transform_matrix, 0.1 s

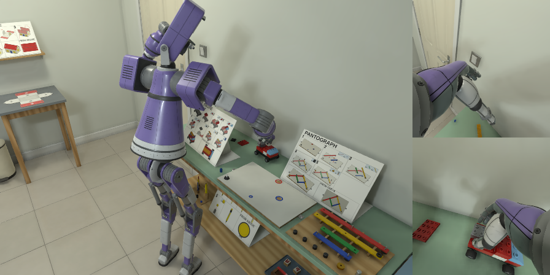R 491 -324 58, 15 35 -92, 91 -41 0, 46, tips 15 16 124, 23 74 125, 7 80 125, -10 40 63. L 530 226 582, 41 -64 -65, -81 -58 6, 96, tips 15 12 123, 21 -106 124, 4 -106 125, -13 -107 122. Base. Camera -1012 -928 981, 72 50 -48, 56 -83 -1
right matrix: 0.378 0.913 0.151 0.491 0.844 -0.407 0.350 -0.324 0.381 -0.004 -0.924 0.058; gripper: 0.046; thumb: 0.015 0.016 0.124; index: 0.023 0.074 0.125; middle: 0.007 0.080 0.125; ring: -0.010 0.040 0.063
left matrix: 0.416 -0.810 0.413 0.530 -0.502 -0.584 -0.638 0.226 0.758 0.058 -0.650 0.582; gripper: 0.096; thumb: 0.015 0.012 0.123; index: 0.021 -0.106 0.124; middle: 0.004 -0.106 0.125; ring: -0.013 -0.107 0.122
base: 0.000 0.000 0.000

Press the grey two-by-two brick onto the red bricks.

right matrix: 0.378 0.914 0.150 0.491 0.844 -0.406 0.351 -0.324 0.382 -0.006 -0.924 0.057; gripper: 0.045; thumb: 0.015 0.017 0.124; middle: 0.007 0.079 0.125; ring: -0.010 0.041 0.065
left matrix: 0.417 -0.810 0.413 0.531 -0.503 -0.584 -0.638 0.226 0.757 0.058 -0.650 0.581
